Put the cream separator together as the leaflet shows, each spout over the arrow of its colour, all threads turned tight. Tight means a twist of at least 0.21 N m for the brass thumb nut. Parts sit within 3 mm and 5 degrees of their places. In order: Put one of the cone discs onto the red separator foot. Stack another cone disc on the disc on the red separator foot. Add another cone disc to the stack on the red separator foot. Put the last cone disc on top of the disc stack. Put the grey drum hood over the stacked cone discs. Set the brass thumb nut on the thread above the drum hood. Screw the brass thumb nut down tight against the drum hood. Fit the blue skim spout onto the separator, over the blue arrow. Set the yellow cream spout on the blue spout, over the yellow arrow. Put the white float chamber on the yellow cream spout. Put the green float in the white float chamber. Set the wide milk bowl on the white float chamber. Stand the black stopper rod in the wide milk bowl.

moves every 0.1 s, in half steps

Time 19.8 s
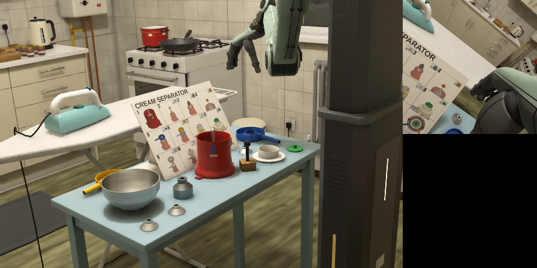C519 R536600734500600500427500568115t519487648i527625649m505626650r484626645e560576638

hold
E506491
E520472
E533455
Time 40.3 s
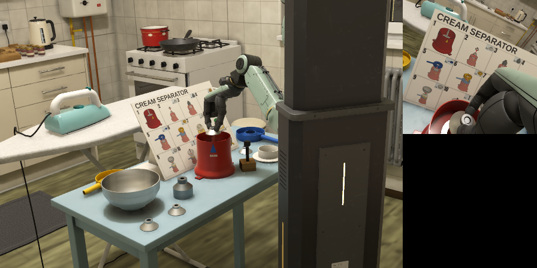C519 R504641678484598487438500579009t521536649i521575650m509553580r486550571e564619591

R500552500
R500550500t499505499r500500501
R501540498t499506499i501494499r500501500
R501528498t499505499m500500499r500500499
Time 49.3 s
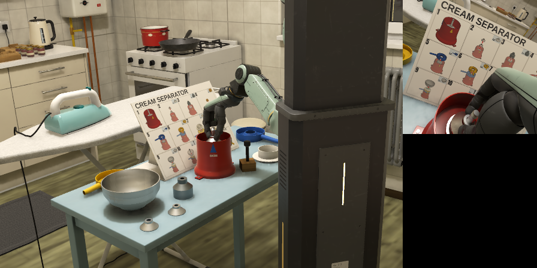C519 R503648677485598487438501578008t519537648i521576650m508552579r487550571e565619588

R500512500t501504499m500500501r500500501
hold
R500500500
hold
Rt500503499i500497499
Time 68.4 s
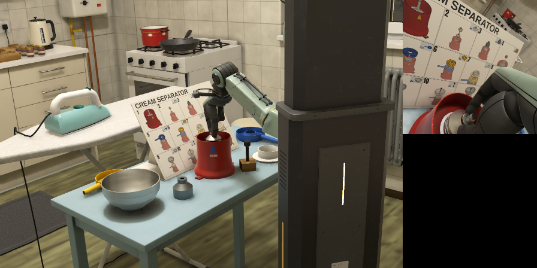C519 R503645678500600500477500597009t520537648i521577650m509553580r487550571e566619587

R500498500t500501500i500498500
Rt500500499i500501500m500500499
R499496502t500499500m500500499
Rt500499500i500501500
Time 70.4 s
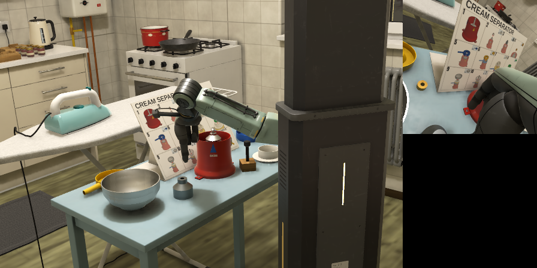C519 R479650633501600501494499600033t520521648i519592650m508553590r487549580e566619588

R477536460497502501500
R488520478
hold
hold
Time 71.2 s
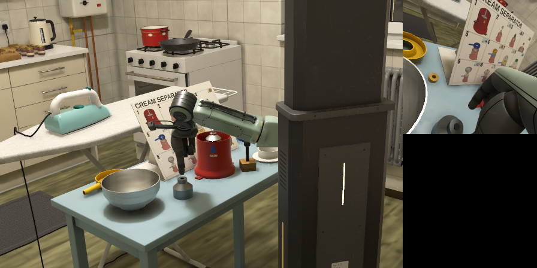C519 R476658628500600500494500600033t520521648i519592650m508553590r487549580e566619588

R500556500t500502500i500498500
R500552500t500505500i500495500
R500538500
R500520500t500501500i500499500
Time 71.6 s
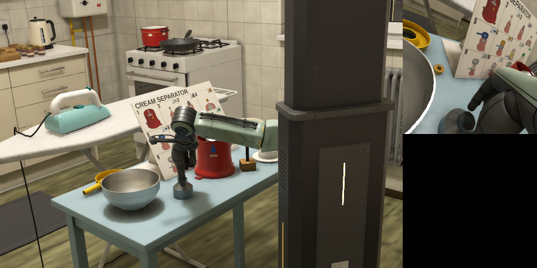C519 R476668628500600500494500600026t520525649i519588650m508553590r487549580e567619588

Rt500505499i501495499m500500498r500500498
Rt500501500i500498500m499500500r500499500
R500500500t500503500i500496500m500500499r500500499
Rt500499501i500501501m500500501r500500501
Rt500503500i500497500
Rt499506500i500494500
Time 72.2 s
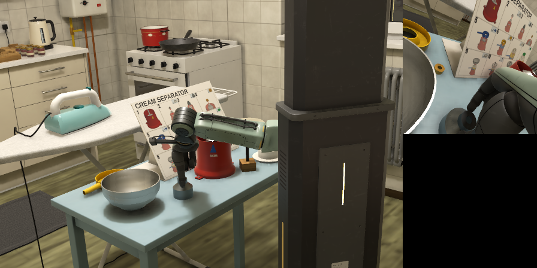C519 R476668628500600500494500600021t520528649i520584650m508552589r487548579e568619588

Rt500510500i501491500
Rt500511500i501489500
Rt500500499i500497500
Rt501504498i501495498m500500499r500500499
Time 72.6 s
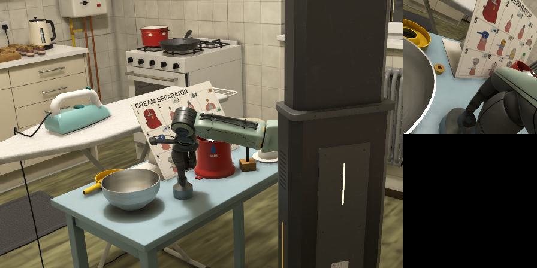C519 R476668628500600500494500600014t519533649i520580651m508552589r487548580e568619588

Rt501509497i501490496m500500496r500500496
R500498500t501513497i501489497
R500482500m500500496r500500496
R503464503500498500500t501513497i502489497m500500496r500500497
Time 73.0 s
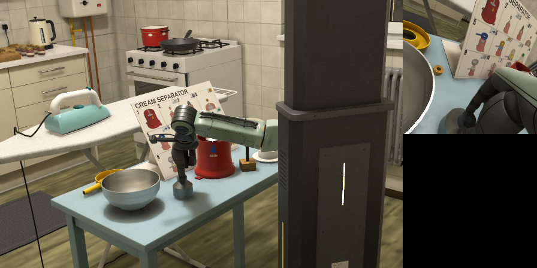C519 R476665629500600500494500600013t520533648i520579650m508553585r487548575e567619588

R509446515500492500500t501512497m500500496r500500497
R516430528500486500500m500500496r500501497
R521420539500480500500
R525418545500476500500m500500496r500501497
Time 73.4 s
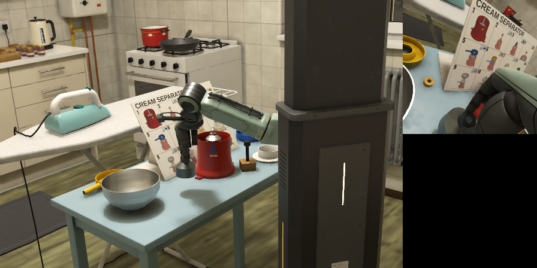C519 R480650635500600499482501598013t520533648i521578650m508553580r487549571e570618587

R526420547500472500500
R528424548503468499500m500500497r500501497
R529430551503466499500m500501498
R530436553500468500500
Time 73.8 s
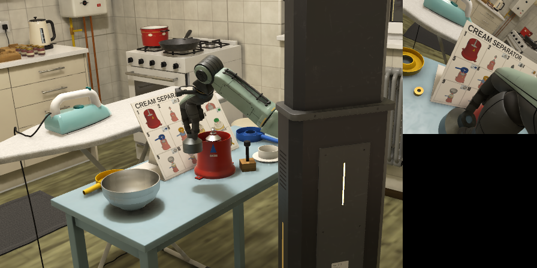C519 R487633647500600500458500591014t520533648i521578650m508553576r487550568e570618586

R530444553500468500500m500501499r500501499
R531450556502470501500
R533458561503472499500
R536466565501474498500
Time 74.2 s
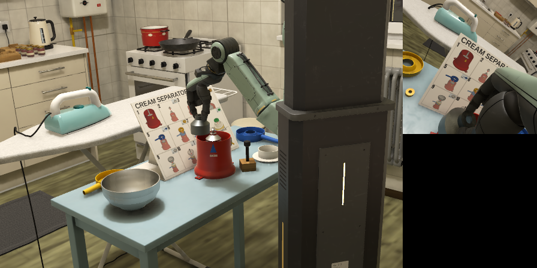C519 R494623660500600500438500579014t520533648i521578650m508554576r487551567e564619589

R536478569501478498500
R538494574501480498500
R536504569500482500500
R527510555500488500500
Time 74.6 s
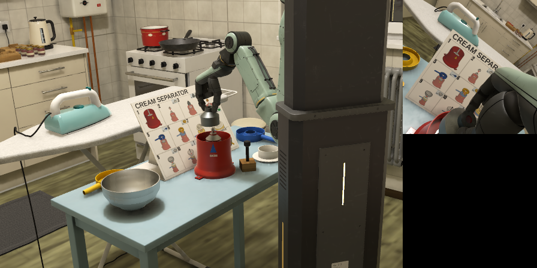C519 R502622675500600499427500569014t520533648i521578650m508554576r487551567e559618598

R517510533503494499500
R507504514503498499500
hold
R500500500500500500500
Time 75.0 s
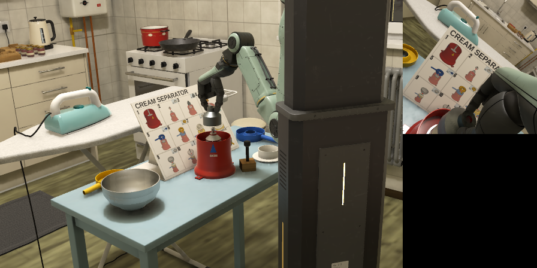C519 R503623678500600500426500567014t520533648i521578650m508554576r487551567e559618600

hold
hold
R501512498
R501524498
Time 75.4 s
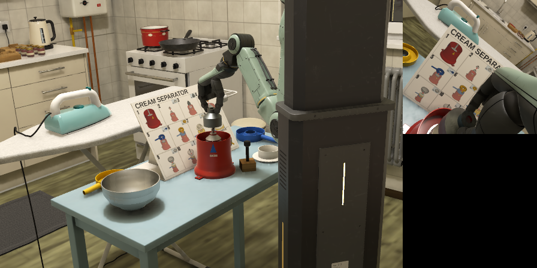C519 R503625678500600500426500567014t520533648i521578650m508554576r487551567e559618600

R501528498
R500528500
R500536500
R501544498
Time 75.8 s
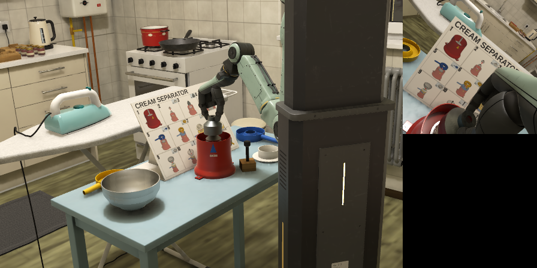C519 R503633678500600500426500567014t520533648i521578650m508554576r487551567e561618595

R500552500
R500554500
R500544500
R501530498
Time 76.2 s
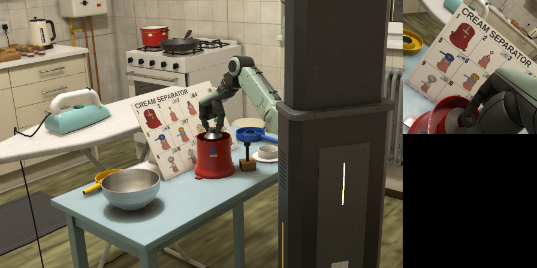C519 R503642678500600500426500567014t520533648i521578650m508554576r487551567e564619591

R501514498
hold
hold
Rt501506499i500494499
R499498502t500499500i500499500
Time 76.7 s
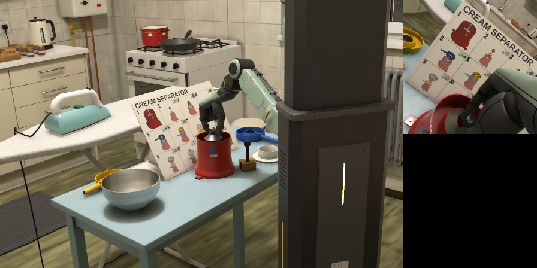C519 R503644678500600500426500567014t520533648i521579650m508554576r487551567e564619589

R499496502i500501500
R500496500
Rt500500499i500501500
R500496500t500499500i500501500
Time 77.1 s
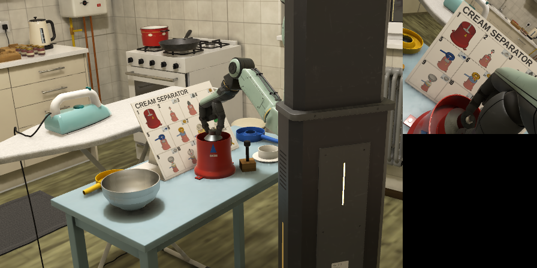C519 R503644678500600500426500567017t519531648i521580650m508554576r487551567e564619590

R500490500t500496500i500504500
R500480500
R500468500i499503500m500499505r500499504
R500460500t500498500i499502500m500498508r500499506
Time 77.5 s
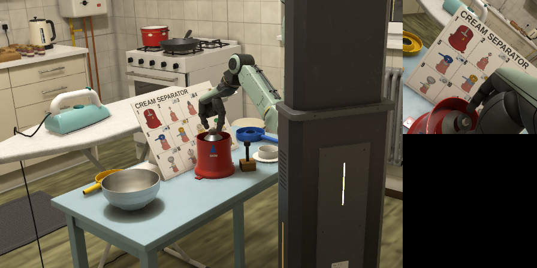C519 R503639678500600500426500567022t519528648i520584650m508554577r487551568e563619591

R500462500m500498509r500499506
R500468500m500500507r500499507
R500482500i500501500m500500503r500499506
Rm500500503r500499505
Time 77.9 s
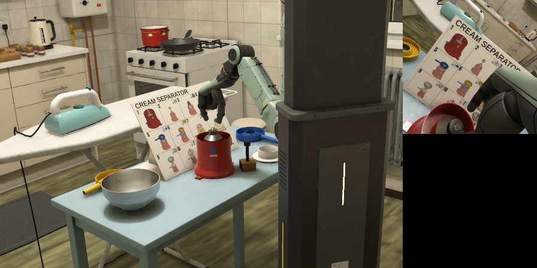C519 R503632678500600500426500567023t519526648i520586650m508552586r487549577e562618595

Rm500500503
hold
hold
Rt500495501i500506501m499501505
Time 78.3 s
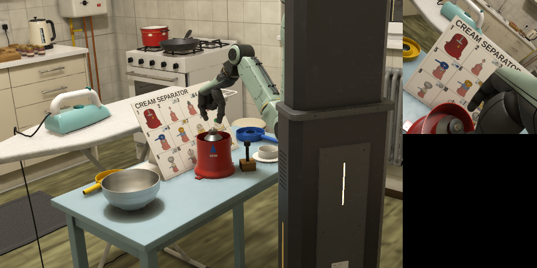C519 R503632678500600500426500567024t519526648i520587650m508552589r487549580e562618595

Rt500484503i502515502m498506526
Rt500471501i506529501m498532550
Rt501469498i506529498m499559551
Rt501477497i508520497m502566531
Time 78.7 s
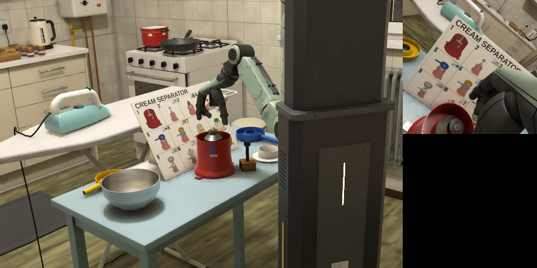C519 R503632678500600500426500567093t520495649i526619651m506596647r487549580e562618595

Ri506510498m502536509
Rm502518500
hold
Rm500505500
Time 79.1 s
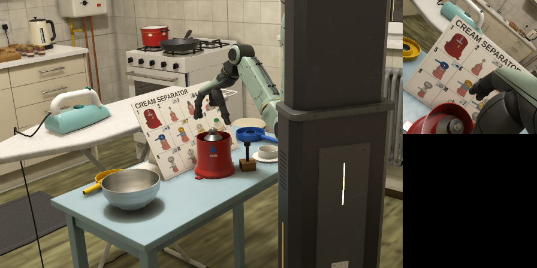C519 R503632678500600500426500567115t520487648i531625649m508625650r487549580e562618595

hold
hold
R488502486500494500500t499506501i500496501m500498500
R471504471500490500500t499509501i500493501m500495500
R451506451500484500500t500511501i500491501m500492500
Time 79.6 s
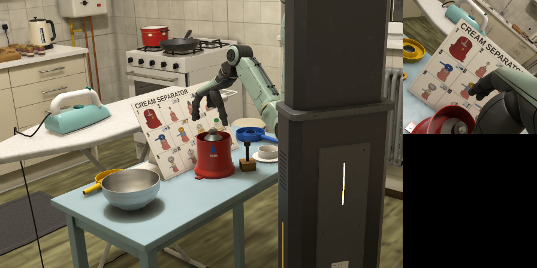C519 R500633675500600500423500564110t519493649i531621650m508623650r487549580e562618594

R437510439500476500500t500511500i500490500m500490500
R427516437500470500500t500511500i500490500m500489500
R424524443499466502500t500510500i500491500m500489500
R425530452499462502500t500510500i500491500m500489500
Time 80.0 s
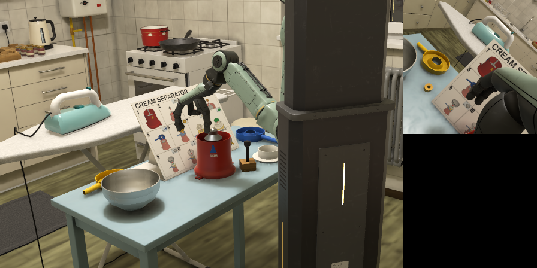C519 R485637662501600501411500546083t519507649i531608650m508610650r487549580e562618592

R429534462497462501500t500511500i500490500m500490500
R432536472497462501500t500510500i500491500m500490500
R431542478499462502500t500509500i500491500m500489500
R428550485499462502500t500507500i500490500m500489500
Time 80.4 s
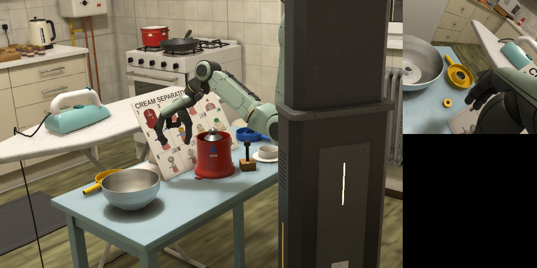C519 R469645654501600500402501518058t520519649i531596651m508596650r487549580e556618597

R425558493499464502500t500501499i500498499m500498499
R423564498499468502500t500498500i500498500m500499500
R426566502499470502500t500501500i500498500m500498500
R440554503500478504500t500501500i500498500m500499500
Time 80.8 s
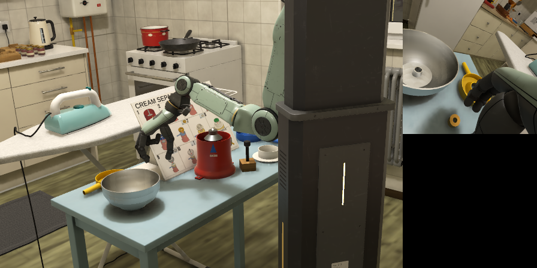C519 R453659653502600500400502492052t520520649i531591650m508591650r487549580e546615605

R458538502500486504500t500508499i500496499m500496499r500500498
R480518502t500502500i500499500m500498500r500499500
R495504502t500503500i500498500r500499500
Rt500498500i500501500r500500501
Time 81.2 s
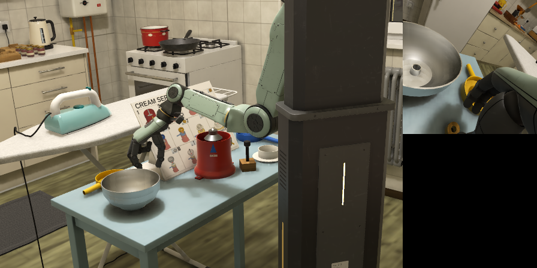C519 R447664654500600500401500486044t520525648i531588650m508589650r487548579e542614608

R502500501500500500500t500499500
Ri500501500
R499502502
R499514502
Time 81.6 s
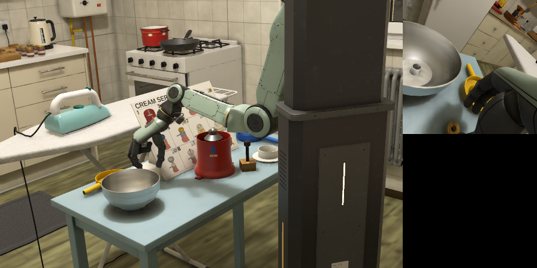C519 R447665654500600500401500486046t519524648i531589650m508589650r487548580e542614608

R499528502
R500546500
R500556500t500501500i500499500m500498500
R500552500t500504500i500495500m500495500
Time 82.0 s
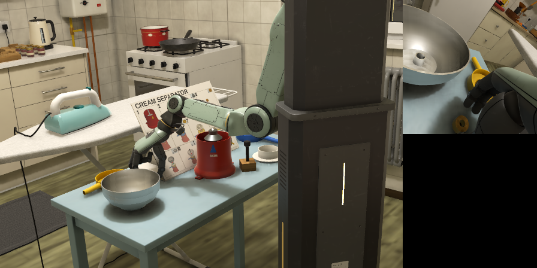C519 R447675654500600500401500486044t519525648i531588650m508587650r487548580e542614608

R500540500
R502520501t500500501i500499500m500499500
R502506501t500504500i500499500m500498500r500500499
Rt500508499i500497500m500496499r500500496
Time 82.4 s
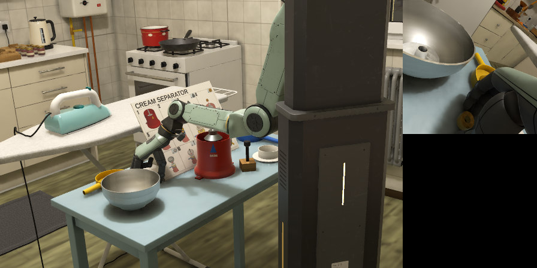C519 R447679654500600500401500486037t520528649i531585650m508584650r487548579e542614608

R501502498t500510498i500495499m500495499
Rt499500500i500499500m500499500r500500502
Rt500499501i500497500m500498501
Rt500500501i500497501m500497501r500500503
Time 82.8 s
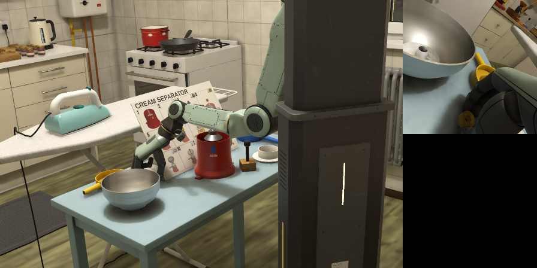C519 R447679654500600500401500486028t519533648i531581650m508580650r487548580e542614608

Ri500496500m500496500
Rt500503500i500495500m500495500
Rt500504500i500494500m500495500
Rt501500500i500499500m500499500
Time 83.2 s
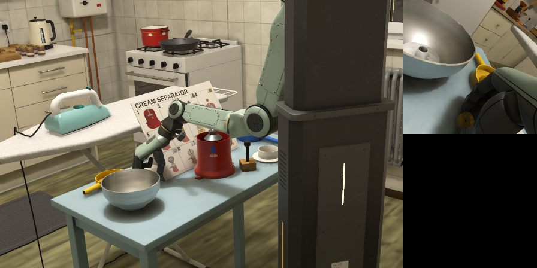C519 R447679654500600500401500486023t519534649i531577650m508576650r487548580e542614608

Rt500504499i500499499m500499499r500500499
Rt501508498i499498499m500497498r500500496
Rt501511498i499496499m500496498
R500498500r500500496
R498484499i500495499m500495499r500500497
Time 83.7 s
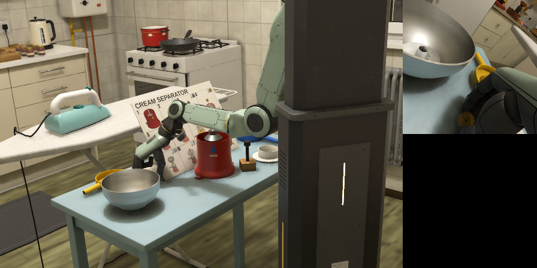C519 R447679654500600500401500486022t520536649i531577650m508576650r487548576e542614608

R499466497m500494498r500500497
R503450493r500500497
R511440489r500501497
R525428493500504500500
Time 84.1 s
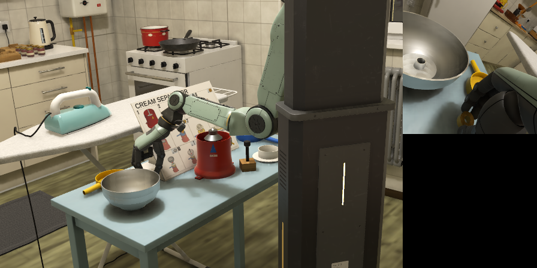C519 R448669652500600500401500486022t520535649i531577650m509576650r487549572e543615606

R539420501500506500500t500510497m499495498r500501497
R554418511498508499500
R567422521498510499500
R573428528499510497500r500501498
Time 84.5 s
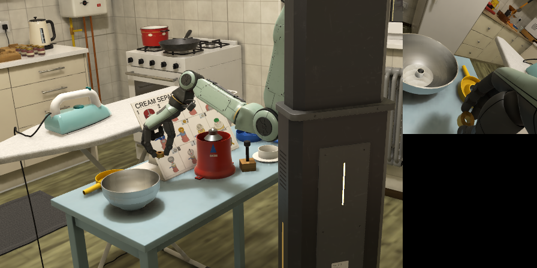C519 R459651655499600500400499492021t520536648i531577650m508576650r487550569e549616604

R579436535499512497500
R583444541499514497500
R586450544499516497500
R589460548499516497500
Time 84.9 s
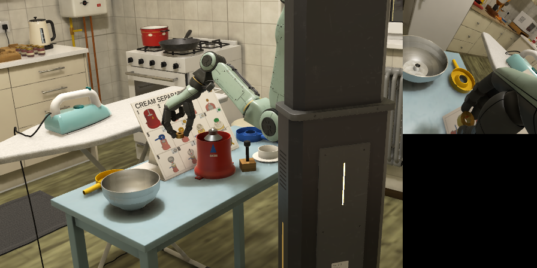C519 R477638663500600500400500503021t520536648i531577650m508576650r487551567e554617604

R590468550501514498500
R590480555501510498500
R586490553499508497500
R569500544
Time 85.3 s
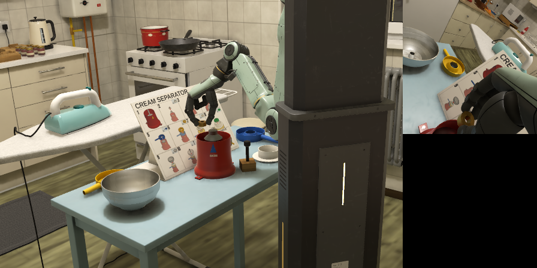C519 R497633674499600500401499512021t520536648i531577650m508576650r487551567e557617606

R550508531
R527506518
hold
hold
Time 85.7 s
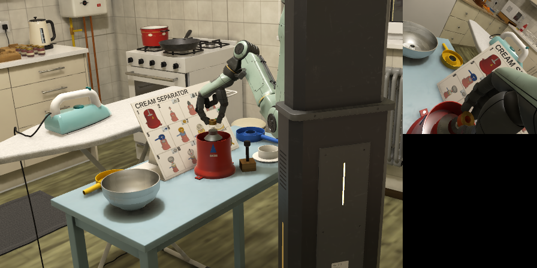C519 R504634678500600500401500512021t520536648i531577650m508576650r487551567e558617608

hold
R500508500
R500518500
R501520498
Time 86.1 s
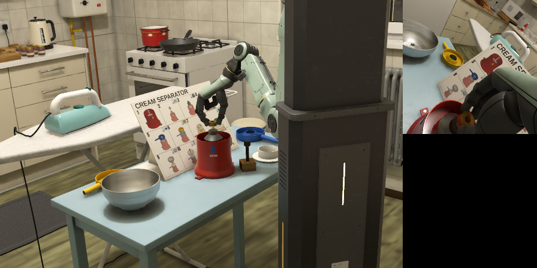C519 R504636678501600500401501512021t520536648i531577650m508576650r487551567e559617607

R500514500
R502508501
hold
hold
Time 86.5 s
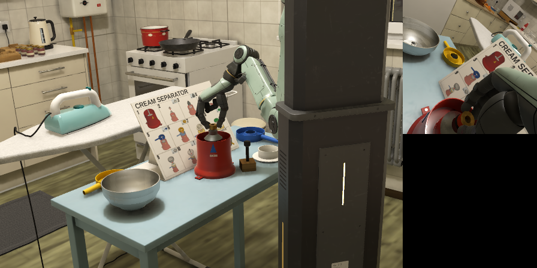C519 R504638678500600500401500512021t520536648i531576650m508576650r487551567e559617606

R500500500500528500500
R500500500500554500500
R500500500502562501500
R500500500502562501500
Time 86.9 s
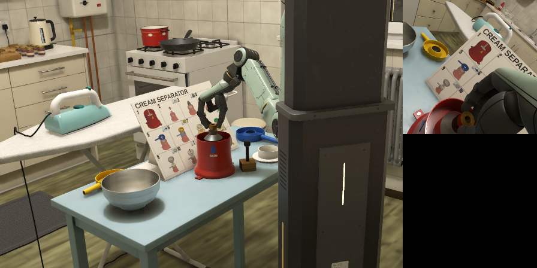C519 R504638678500600500410500543021t520536648i531576650m508576650r487551567e561618598

R499500502502562501500
R499500502500556500500t500507498i499496499m500497499r500501500
R500500500500534500500t500503500i500499500m500499500
Rt500501500i500501500m500501500r500499500
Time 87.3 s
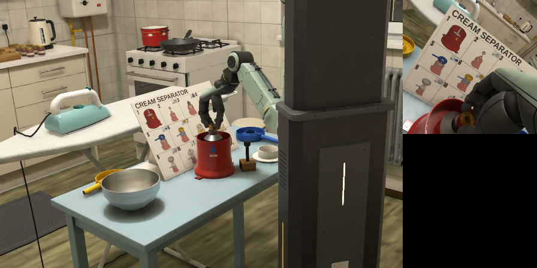C519 R504638678500600500433500574022t519535649i531576650m508576650r487551567e564619591

Rt501500500i500501500r500499500
Rt500500499i500502500m500501500
Rt500499500m500501500
Rt500497500i500503500m500503500
Rt500493500i500507500m500507500r500499504
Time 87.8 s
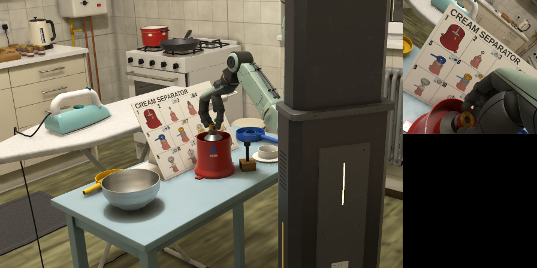C519 R504638678500600500433500574027t520532649i531579650m508578650r487550567e564619591

Rt500491500i500510500m500510500r500499506
Rt500490500i499511500m500511500r500500508
Rt500491500i499509500m500510500r500499507
Rr500499506
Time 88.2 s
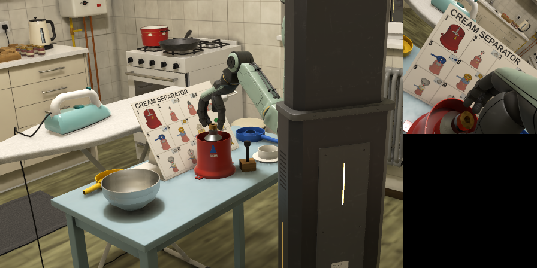C519 R504638678500600500433500574051t520521649i531591650m508591650r487549576e564619591

Rt500497500
hold
hold
hold
R500498500500498500500
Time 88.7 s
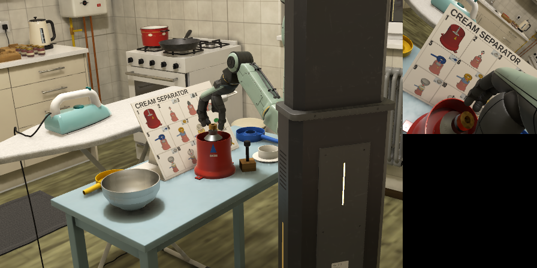C519 R504638678500600500433500574056t519518649i531593650m508594650r487548579e564619591

R497500501500484500500
R496500500500470500500
R496500500500464500500
R495500502500464500500
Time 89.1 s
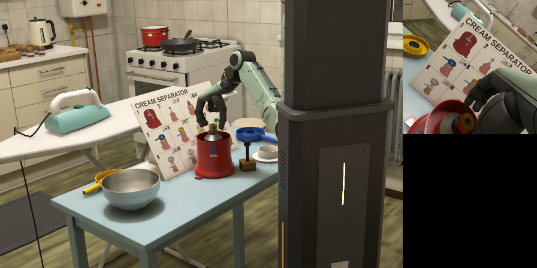C519 R503638678500600500418500557056t519518649i531594650m508594650r487548579e562618594

R495502502500464500500
R496500500500464500500
R494500500500464500500
R496500500500464500500
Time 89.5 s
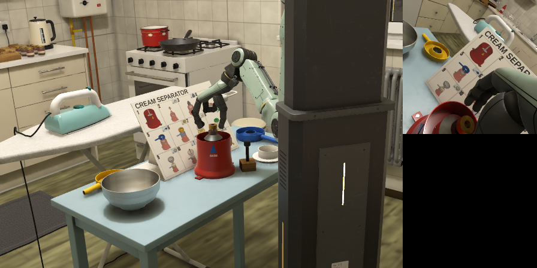C519 R502638678500600501405500532056t519518649i531594650m508594650r487548579e560618600

R496500500498462499500
R496500500498466499500
R497500501499480502500
hold
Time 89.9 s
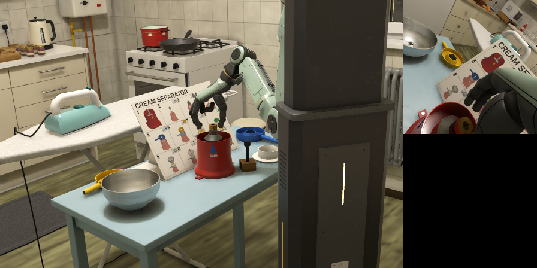C519 R501638678500600500401499512056t519518649i531594650m508594650r487548579e558617606

hold
hold
hold
R494500500
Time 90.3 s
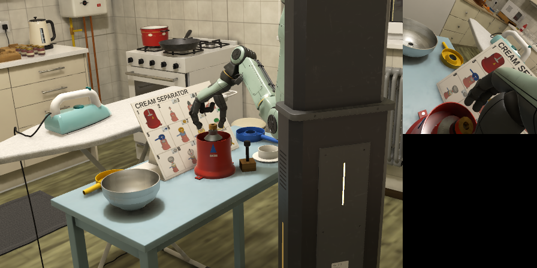C519 R501638678499600500401499512056t519518649i531594650m508594650r487548579e558617606

R491500496
R491500496
R491500496
R489500495t500502500
